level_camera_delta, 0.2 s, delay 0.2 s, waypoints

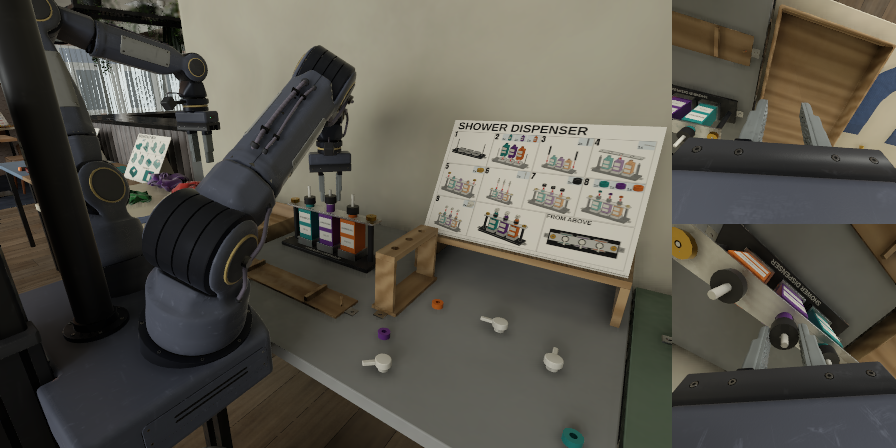R -20 275 970, 0 100 0, -100 0 -10, 32. L -364 164 987, 1 100 0, -88 0 48, 38. Base. Camera 444, -1 35 94, 100 2 0

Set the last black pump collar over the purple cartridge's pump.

R499502499500500500490 L500500501500501500500 B500499500
